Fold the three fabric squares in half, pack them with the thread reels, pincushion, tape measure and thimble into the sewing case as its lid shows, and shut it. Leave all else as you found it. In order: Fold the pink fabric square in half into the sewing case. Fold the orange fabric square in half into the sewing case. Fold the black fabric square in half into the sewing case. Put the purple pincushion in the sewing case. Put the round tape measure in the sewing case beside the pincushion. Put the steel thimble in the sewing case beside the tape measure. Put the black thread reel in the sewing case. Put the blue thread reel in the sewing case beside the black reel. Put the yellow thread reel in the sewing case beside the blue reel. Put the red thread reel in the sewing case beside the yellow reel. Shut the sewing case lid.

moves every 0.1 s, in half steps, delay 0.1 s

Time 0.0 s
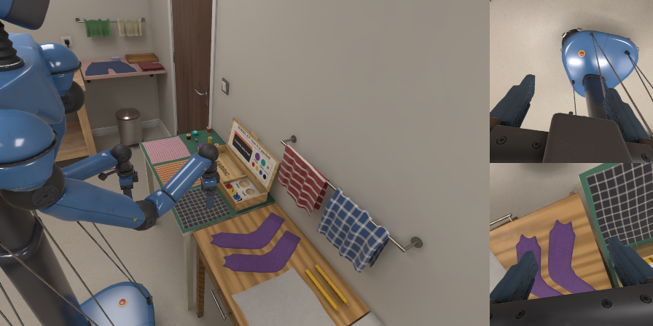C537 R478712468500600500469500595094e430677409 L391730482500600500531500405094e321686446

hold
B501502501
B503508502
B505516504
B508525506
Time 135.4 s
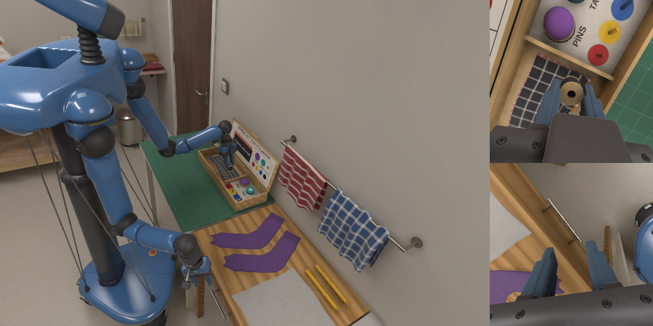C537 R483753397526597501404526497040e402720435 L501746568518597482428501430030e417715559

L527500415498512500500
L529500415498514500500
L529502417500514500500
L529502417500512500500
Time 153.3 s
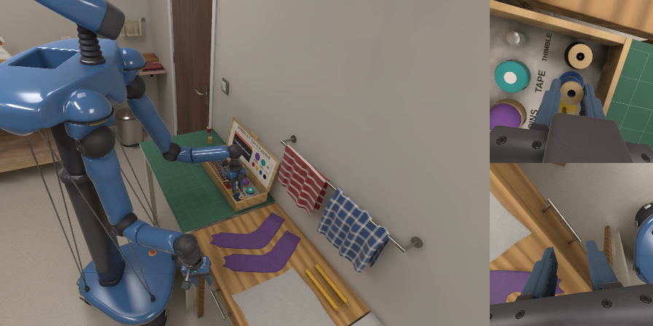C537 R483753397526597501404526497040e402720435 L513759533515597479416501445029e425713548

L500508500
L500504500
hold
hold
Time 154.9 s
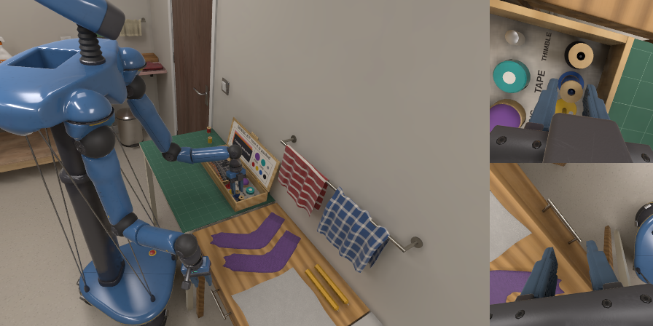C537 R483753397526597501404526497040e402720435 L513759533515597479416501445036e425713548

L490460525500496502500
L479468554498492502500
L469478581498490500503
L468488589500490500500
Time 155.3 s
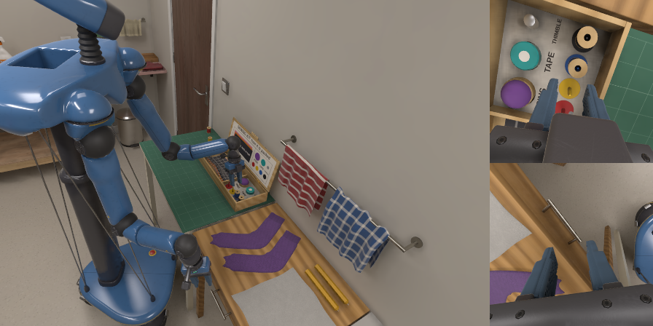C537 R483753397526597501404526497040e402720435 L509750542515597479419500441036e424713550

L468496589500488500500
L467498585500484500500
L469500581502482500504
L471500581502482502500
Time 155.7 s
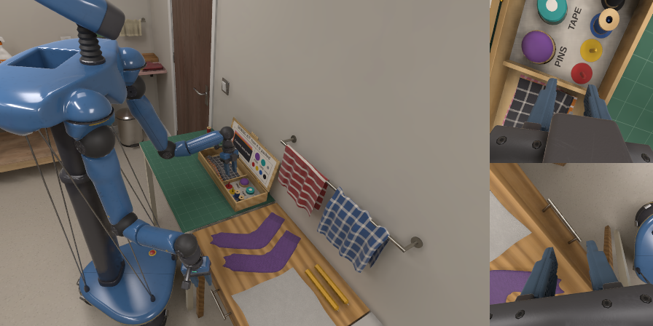C537 R483753397526597501404526497040e402720435 L502749561518596480426500433040e418716556

L469500583500482502500
L469500583500482500500
L469500583500482500500
L469500583502482500503
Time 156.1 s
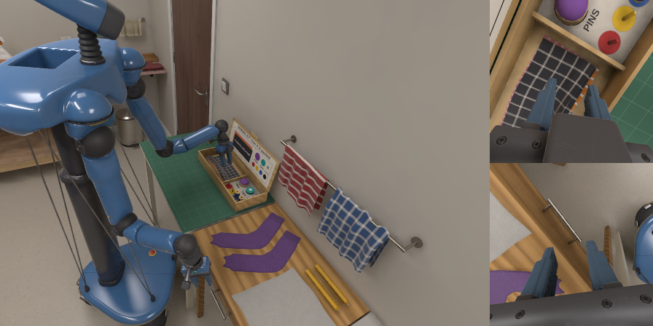C537 R483753397526597501404526497040e402720435 L495749580520596483436500423040e413717560

L469500583502482500500
L469500583500482500500
L469500583500482500500
L469500583500482502500
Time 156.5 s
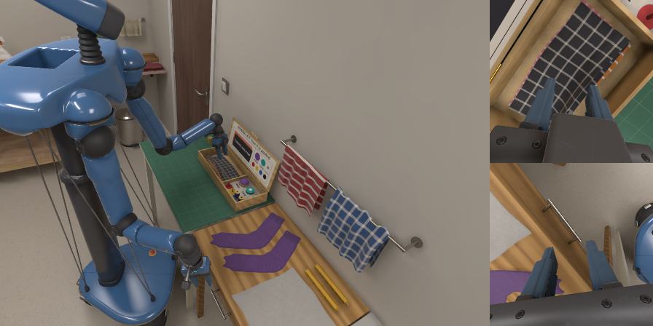C537 R483753397526597501404526497040e402720435 L488749598523596486447500415043e411717565

L469500581500482502503
L467500583502482500500
L467500583502484500500
L467500581500488500500
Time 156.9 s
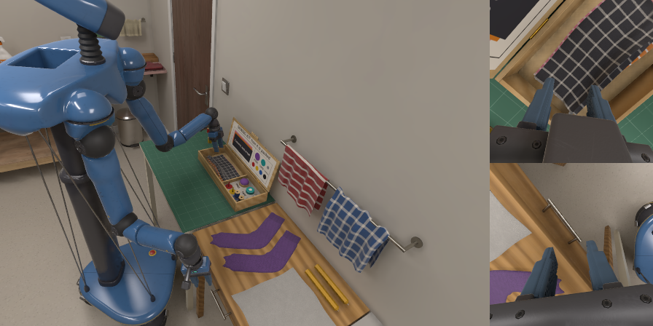C537 R483753397526597501404526497040e402720435 L481750617524596489459500409046e410715571

L467500581500490500500
L465504581502490500500
L465504583502490500500
L467504581500490502500
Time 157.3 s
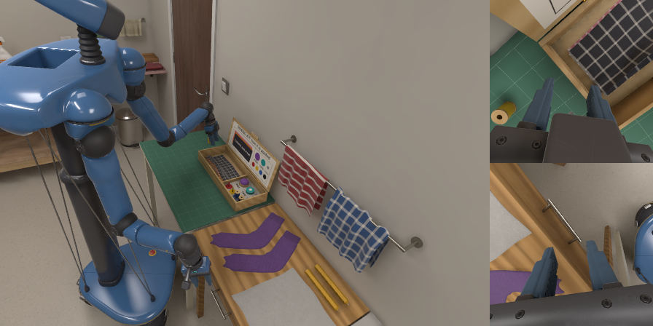C537 R483753397526597501404526497040e402720435 L473750635525596491467500406046e410713579

L467506581500492502503
L469508581502492500500
L471508579502492500500
L472514575502494500500
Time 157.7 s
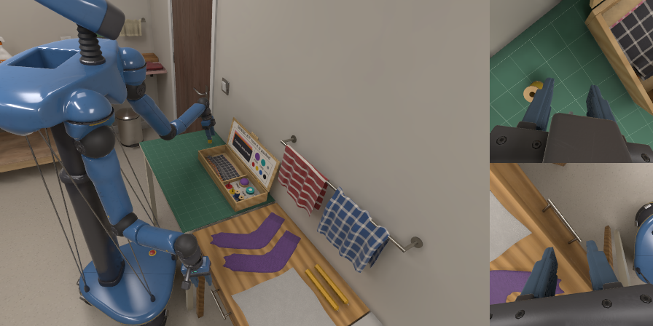C537 R483753397526597501404526497040e402720435 L466752653525596493473500404046e411709589

L478518566
L485518554
L489516539
L494508519
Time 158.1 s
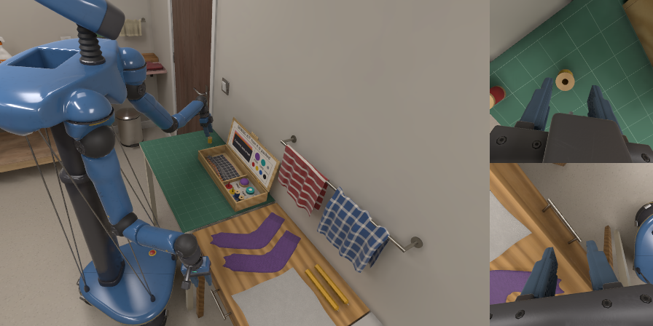C537 R483753397526597501404526497040e402720435 L462756667525596493475500403049e411703599

L498500504
hold
hold
hold
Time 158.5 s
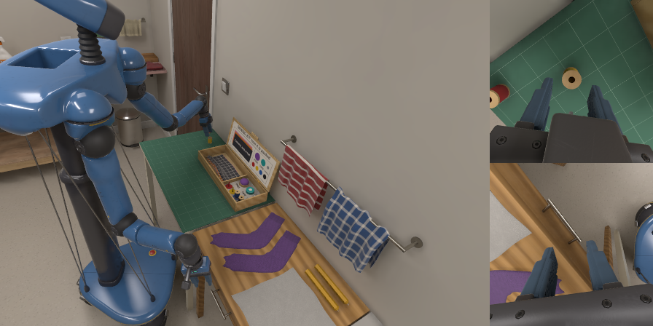C537 R483753397526597501404526497040e402720435 L461756668525597494475500403049e411701600

L500506500
L502514500
L504522498
L506526497
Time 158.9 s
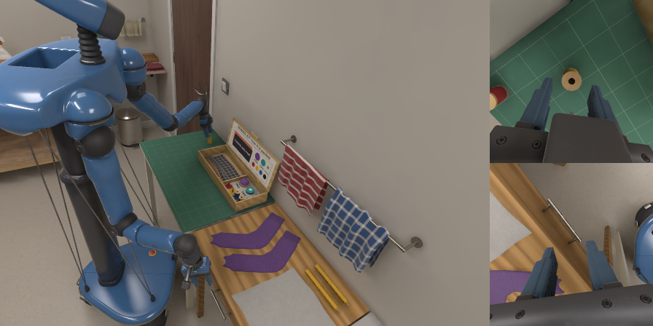C537 R483753397526597501404526497040e402720435 L462759668525597494475500403049e411701600

L506530497
L506530499
L504522500
L502514500
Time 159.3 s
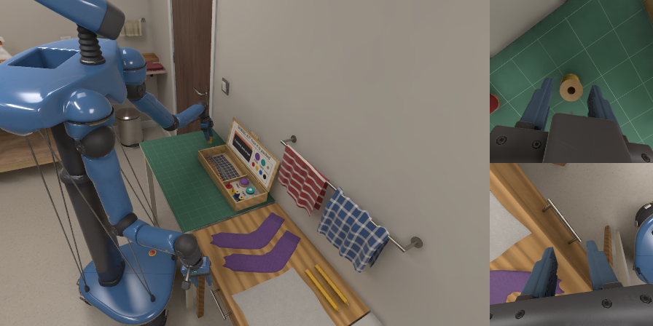C537 R483753397526597501404526497040e402720435 L463765668525597493475500403049e412701601

L502506500500500500500
hold
hold
hold
L500500500500500500494
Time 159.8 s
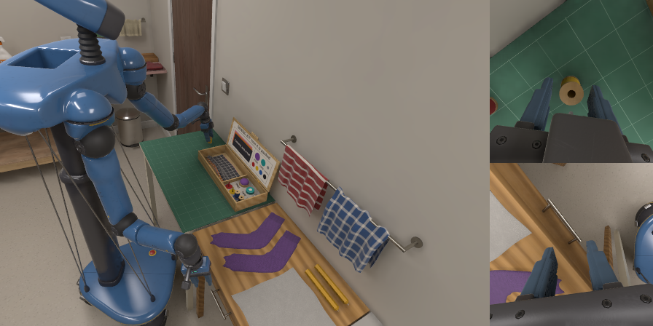C537 R483753397526597501404526497040e402720435 L463766668525597493475500403049e413701601

hold
hold
L498498500500500500494
L498498500500500500494
L500500500500500500494
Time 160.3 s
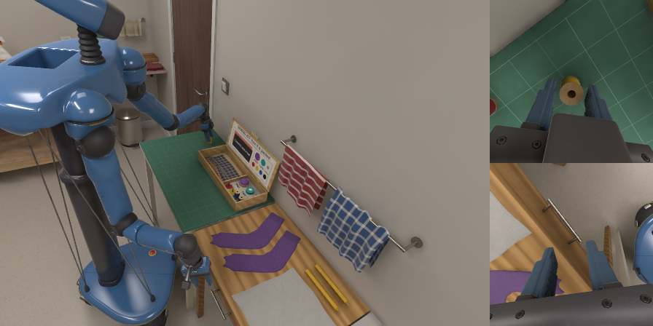C537 R483753397526597501404526497040e402720435 L463766668525597493475500403041e413701601

L500500500500500500494
L500500500500500500494
L500500500500500500494
hold
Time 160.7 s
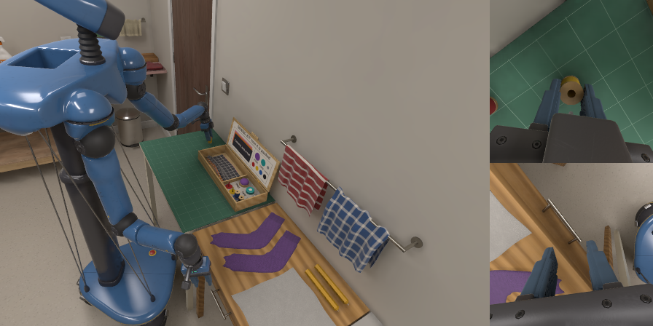C537 R483753397526597501404526497040e402720435 L463767668525597493475500403030e413701601

hold
L500500500500500500494
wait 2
L500480498
L500460496
L501446488
L504442474
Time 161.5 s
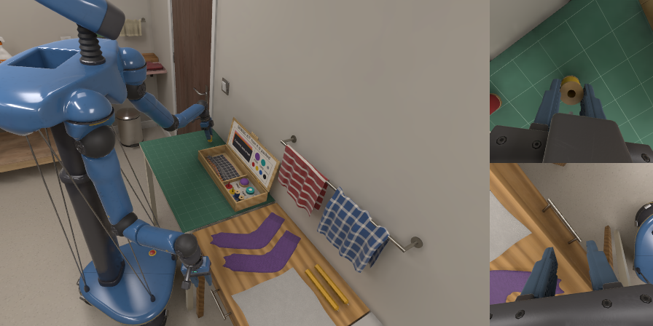C537 R483753397526597501404526497040e402720435 L463762667525597494475500403030e412701600

L511446447
L519452422
L522466414498504500500
L526478413498506500500
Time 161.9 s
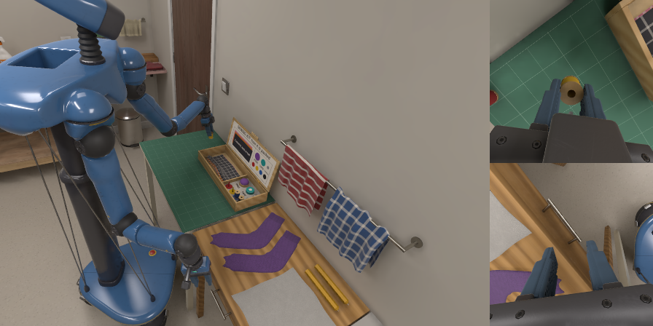C537 R483753397526597501404526497040e402720435 L466750657525597494475501403030e411707592

L530486413498508500500
L532492413500510500500
L534494413500512500500
L534496413498512498500
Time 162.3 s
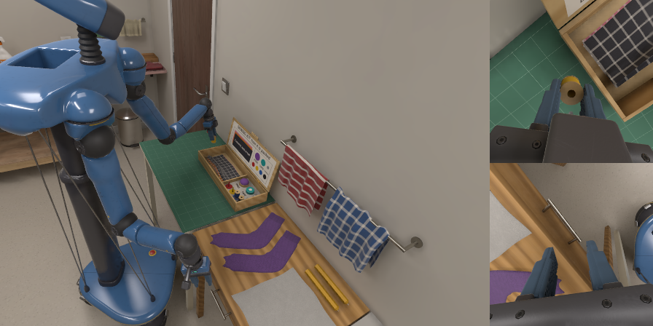C537 R483753397526597501404526497040e402720435 L472747637524597493469501405030e411712581

L534498413498514498500
L532500413500518500500
L535500415500520500500
L535500415498520500500
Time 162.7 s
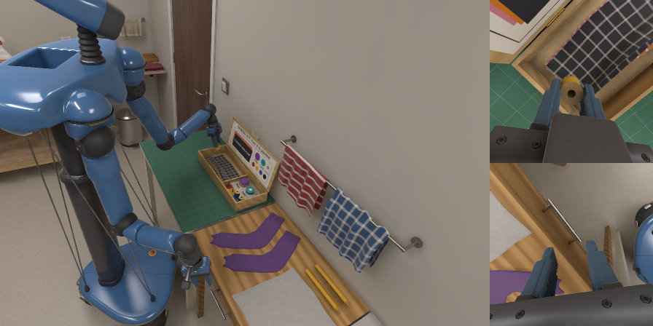C537 R483753397526597501404526497040e402720435 L480746618524597490459501409030e411715572

L535500415498518500500
L535500415500518500500
L533500415500520500500
L530498413498522498500
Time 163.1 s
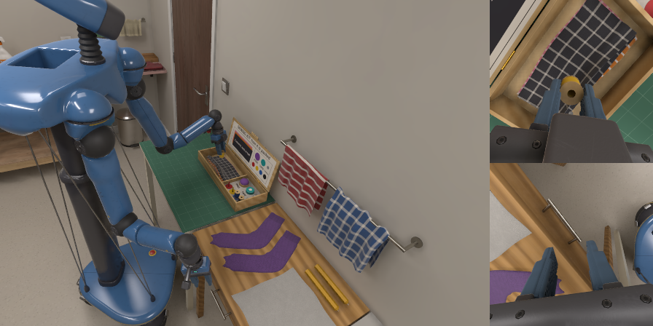C537 R483753397526597501404526497040e402720435 L488746599521597486446500416030e412716566

L526498413498524498500
L526500413500526500500
L526502411500526500500
L524500410498524500500
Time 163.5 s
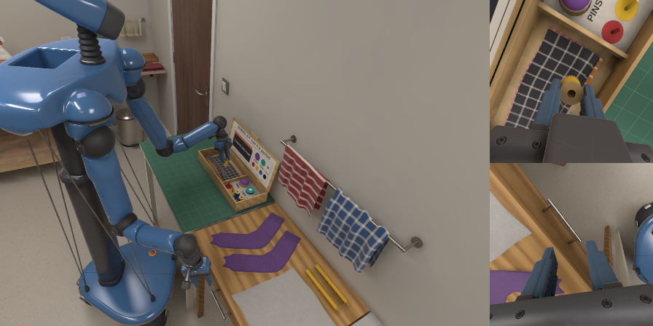C537 R483753397526597501404526497040e402720435 L493746582519597483433500426030e414716561

L526500411498522500500
L526502413500520500500
L527506419500514498500
L526508427500510498500
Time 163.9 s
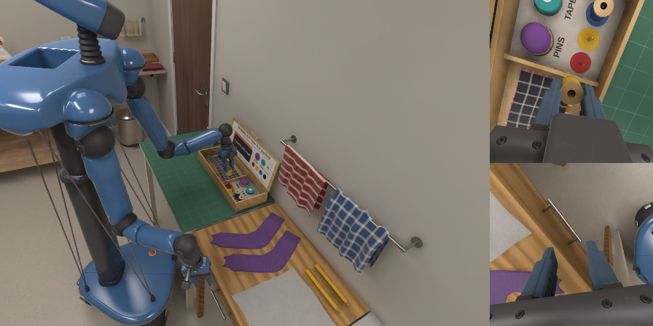C537 R483753397526597501404526497040e402720435 L500747559515597480420500440030e417716556

L521506442498506500500
L515504461498504500500
L508502479
L501500494
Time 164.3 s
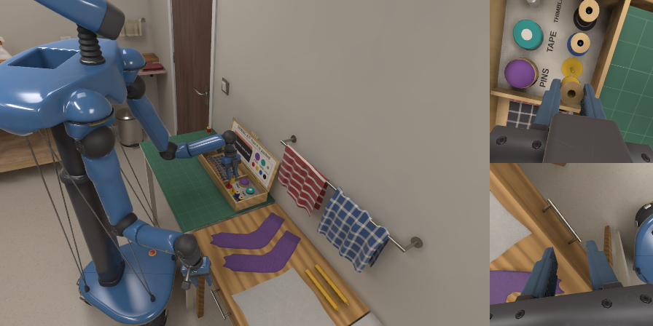C537 R483753397526597501404526497040e402720435 L505748546514597478417500445030e420715552

hold
hold
hold
hold
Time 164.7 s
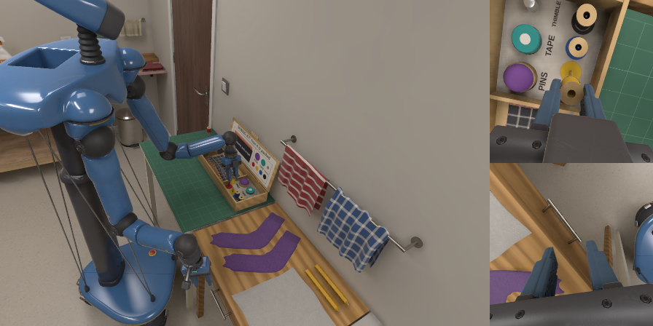C537 R483753397526597501404526497040e402720435 L505748545514596478416500445030e420715552

L502502498
L503504494
L505504490
L507506489
L505510493
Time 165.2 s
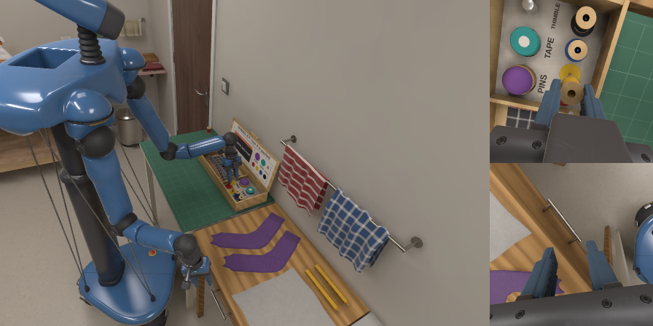C537 R483753397526597501404526497040e402720435 L506749544514597478416500445030e421715552

L504512496
L502514498
L500516500
L500516500
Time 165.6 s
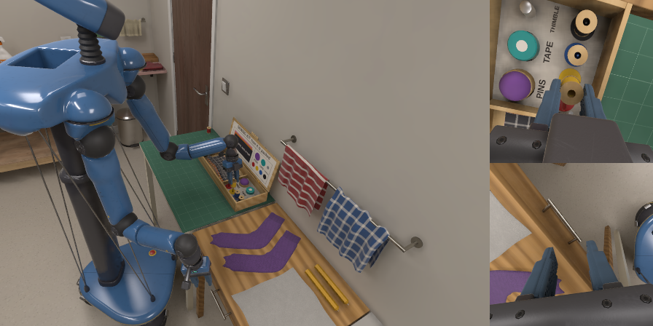C537 R483753397526597501404526497040e402720435 L507752543514597478416500445030e421714551

L498514500
L498510500
L500508500
hold
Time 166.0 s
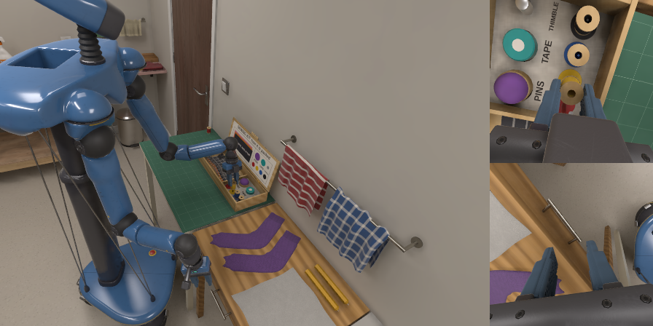C537 R483753397526597501404526497040e402720435 L507755543514596478416500445030e420715551

hold
hold
L500502500
L500506500
L500512500
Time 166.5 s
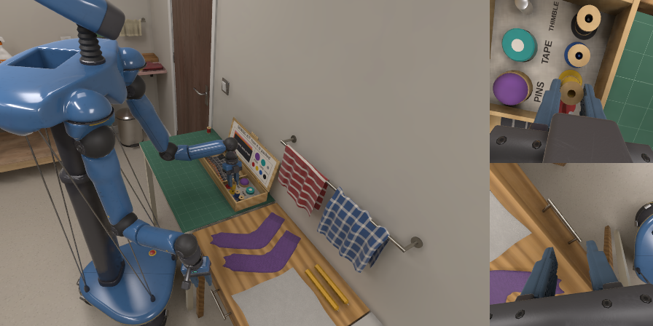C537 R483753397526597501404526497040e402720435 L507756543514596478416500445030e420715551

L498518500
L498518500
L500516500
L500512500
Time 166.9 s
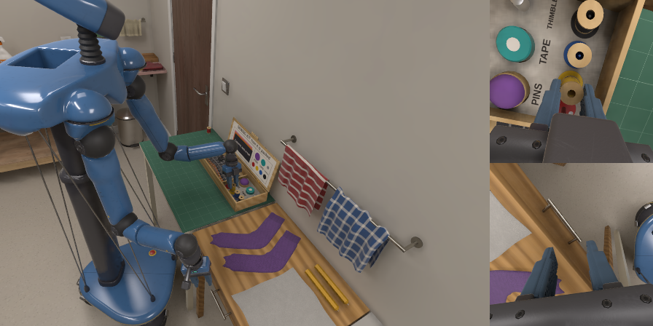C537 R483753397526597501404526497040e402720435 L507760543514596478416500445030e419715551

L500510500
hold
hold
hold
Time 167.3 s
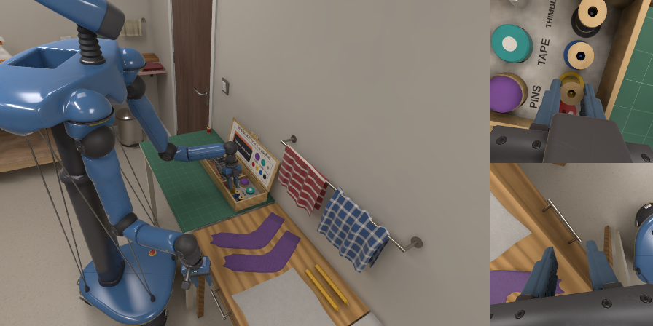C537 R483753397526597501404526497040e402720435 L507762543514596478416500445030e419715551

hold
L500498500500500500510
L500498500500500500507
hold
L500500500
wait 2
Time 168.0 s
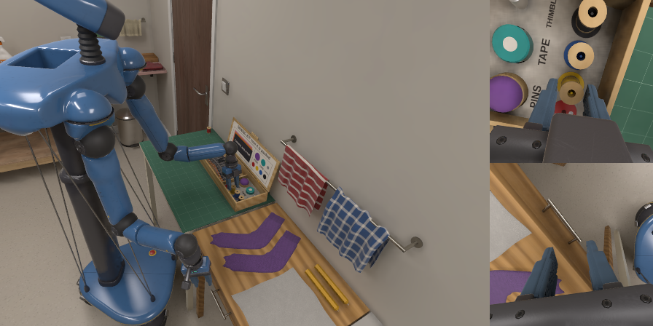C537 R483753397526597501404526497040e402720435 L507762543514596478416500445037e419715551

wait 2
L498478500
L498458504
L495454512500496500500
L490460527500492500500
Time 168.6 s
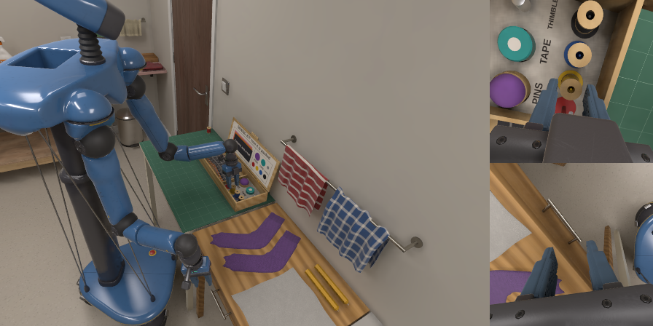C537 R483753397526597501404526497040e402720435 L507757543515596478416500445037e420715551

L479468558500488498500
L469478583500484498500
L468488591500478498500
L470496587500474498503
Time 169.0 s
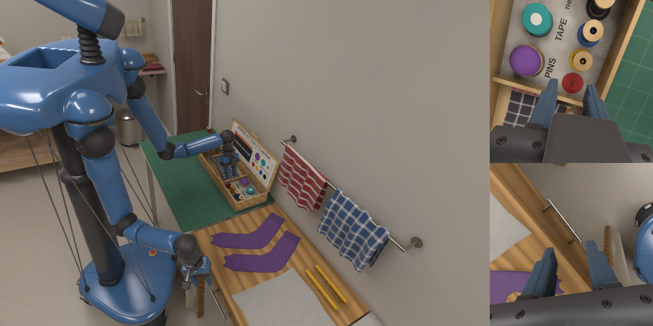C537 R483753397526597501404526497040e402720435 L502750555518596479422501438037e416716554

L471500583500472498500
L471500579500470498500
L471500577500470498500
L471500577500470496504
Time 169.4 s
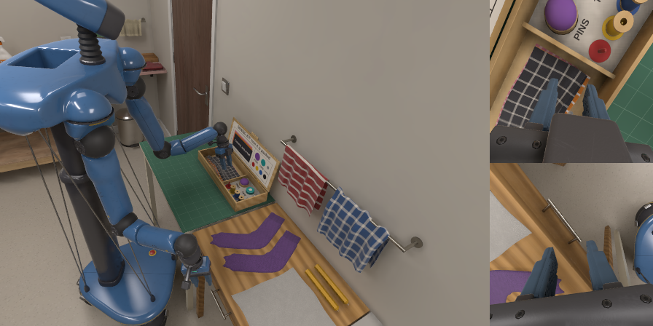C537 R483753397526597501404526497040e402720435 L496749572523596483435502424037e410718558

L473498579500470496500
L471500579500470498505
L471500579502470498500
L471500579502470498500
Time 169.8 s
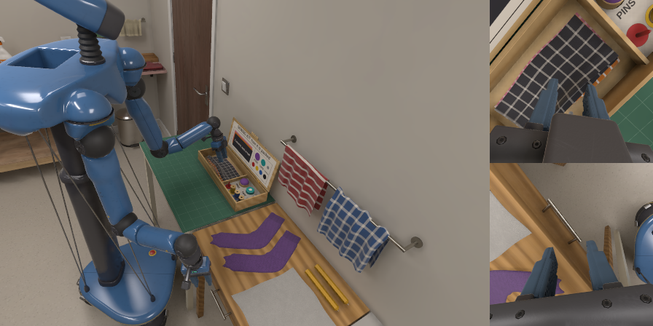C537 R483753397526597501404526497040e402720435 L489749591529595488457502410037e406718561

L471500579500470496500
L471500579500470496500
L471498581500470498500
L471498581500468498500
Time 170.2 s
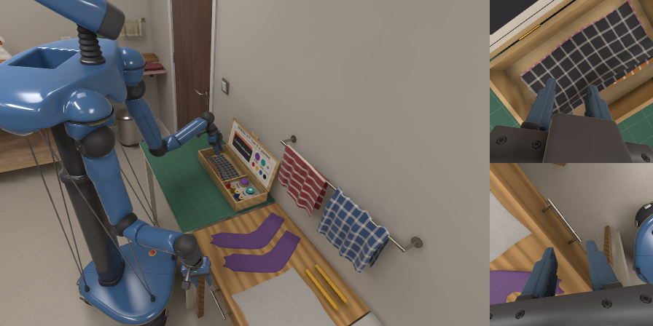C537 R483753397526597501404526497040e402720435 L482749609534594496479503402042e404719564

L471500581500470498503
L471500583500472498500
L471500585500474498500
L471502585502474498504
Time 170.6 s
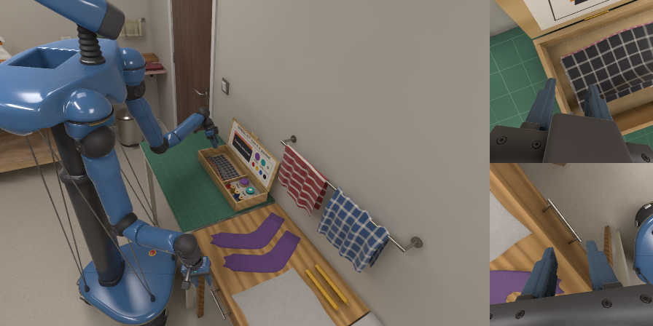C537 R483753397526597501404526497040e402720435 L476749627535593503502502400042e404717569

L472502587502474496500
L470502587500474496500
L470502587500474498500
L472504587500474498500
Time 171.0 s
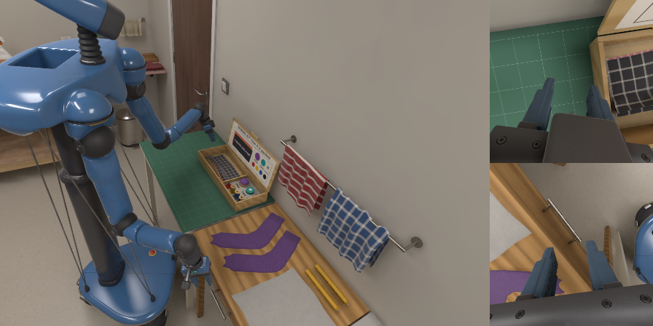C537 R483753397526597501404526497040e402720435 L469750647537593510522502402046e405715577

L472504587500474498500
L474504589502474498503
L476506588502474498500
L476506586500474498500
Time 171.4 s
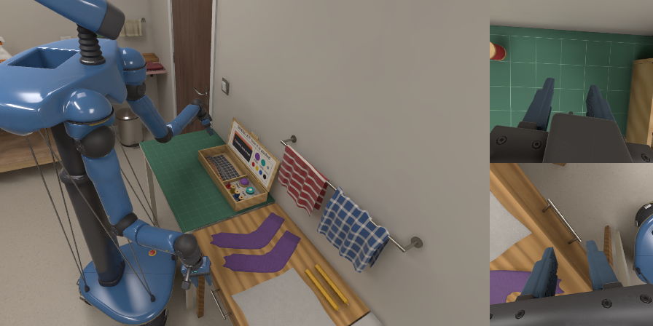C537 R483753397526597501404526497040e402720435 L463751666536592517541501409046e406711587

L478508586500480498500
L482510586502486498500
L487512579502490500500
L490514573500494500500
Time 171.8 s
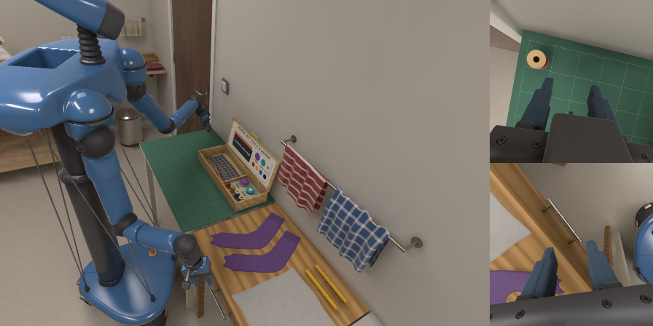C537 R483753397526597501404526497040e402720435 L458753686534591522554500416049e407703599

L493514559500496500500
L496510543
L500504520502498500500
hold
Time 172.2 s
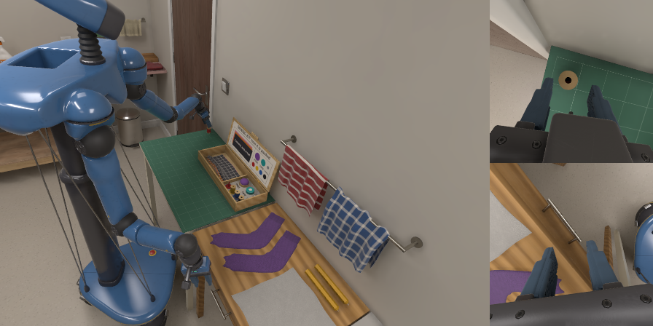C537 R483753397526597501404526497040e402720435 L457756699533591523557500418049e409693611

L500500498500500500500
hold
hold
L500506500
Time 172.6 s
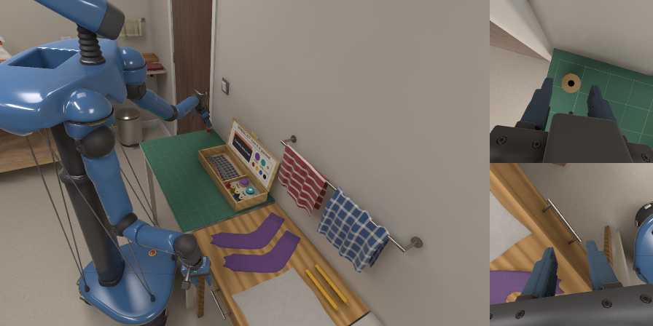C537 R483753397526597501404526497040e402720435 L457756700533591523558500418049e409692612

L502512500
L504520502
L504528502
L504530502
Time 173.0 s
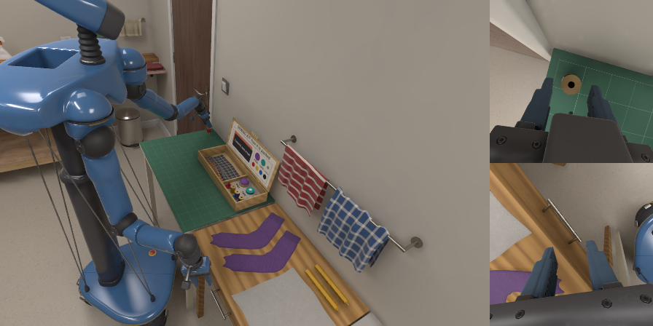C537 R483753397526597501404526497040e402720435 L457759700533591523558500418049e410691613

L504528502
L502522502
L500514502
L500506500
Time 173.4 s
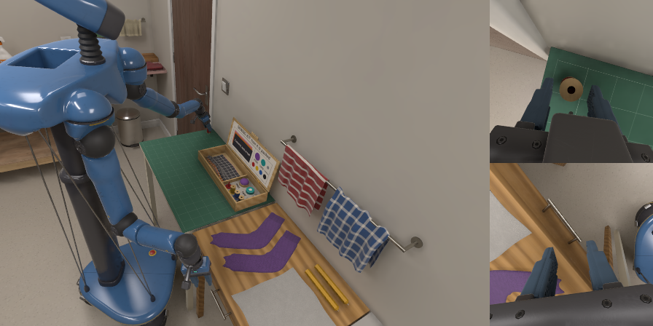C537 R483753397526597501404526497040e402720435 L458766700533591523558500418049e411688615

hold
hold
L500500500500500500494
hold
hold
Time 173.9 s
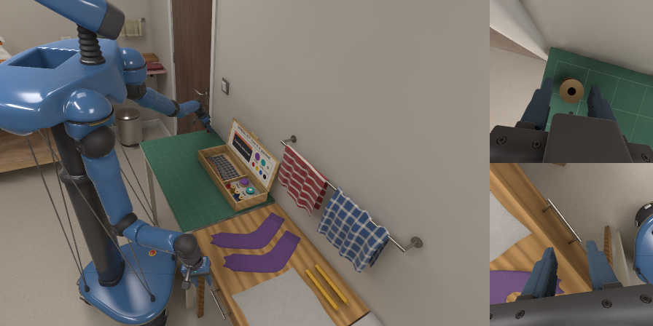C537 R483753397526597501404526497040e402720435 L458767700533591523558500418049e412687616

hold
L500498500500500500494
hold
L500498500500500500494
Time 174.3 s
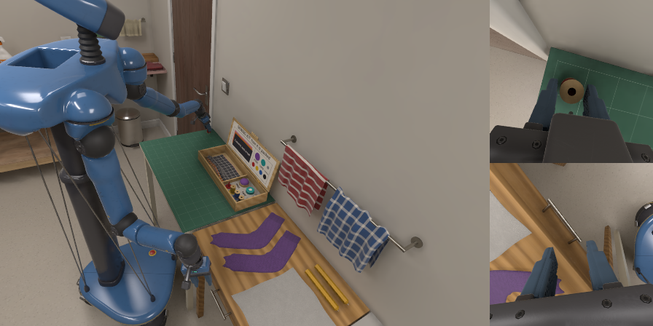C537 R483753397526597501404526497040e402720435 L458767700533591523558500418037e412687616

hold
L498500498500500500494
hold
L500500500500500500494
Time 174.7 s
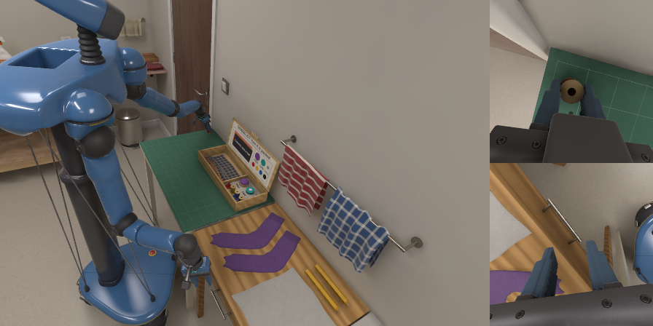C537 R483753397526597501404526497040e402720435 L458766700533591523558500418030e411687616

hold
hold
hold
L500482498
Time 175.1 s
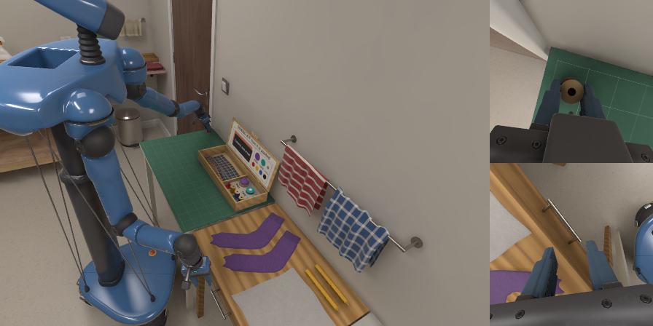C537 R483753397526597501404526497040e402720435 L458766700533591523558500418029e412687616

L499462494
L499454484500502500500
L501454470500504500500
L505458443500508500500
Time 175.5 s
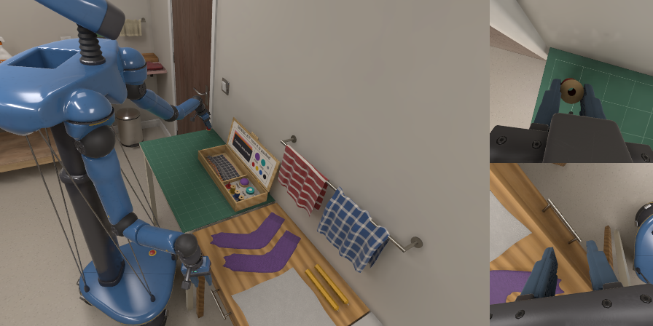C537 R483753397526597501404526497040e402720435 L458758698534591523557500418029e410693611

L511464421500508500500
L516472408500508500500
L519476402498510500500
L520482404498516500500
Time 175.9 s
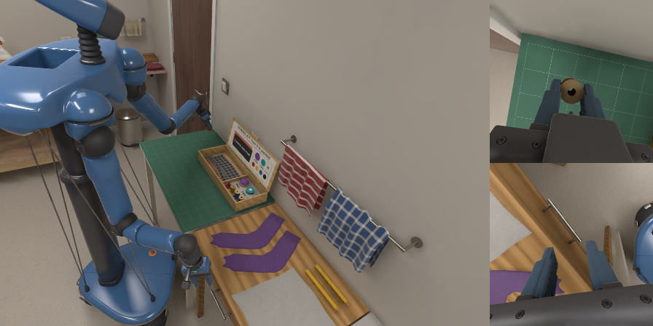C537 R483753397526597501404526497040e402720435 L461751680535591522552501415029e408705597

L520486410500522500500
L524490410500524498500
L526490409498526498500
L526492411498528500500
